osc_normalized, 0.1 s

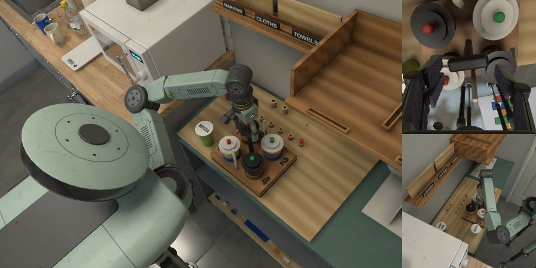R 573 25 219, 0 0 -100, -16 -99 0, 70. Base. Camera 153 -484 1128, 27 55 -79, 72 -66 -21

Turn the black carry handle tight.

[-0.046, -0.001, 0.110, 0.000, 0.000, 0.000, -0.17, 0.000, 0.000, 0.000]
